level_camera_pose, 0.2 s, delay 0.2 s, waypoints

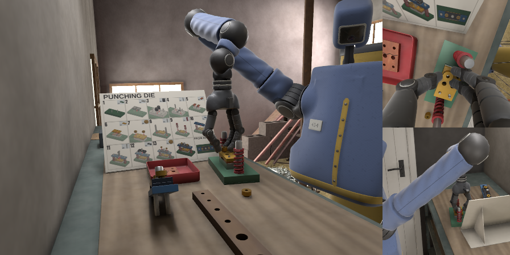R 97 189 831, 1 100 -1, 91 0 42, 15, tips 0 -19 177, 15 19 178, -15 18 178. Camera 281, 0 15 99, 100 3 0
R524547458501600499591500542015t500500500i500500500m500500500

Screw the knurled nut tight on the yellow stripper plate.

R524547458500600500600500499000t500515493i500488496m500488495
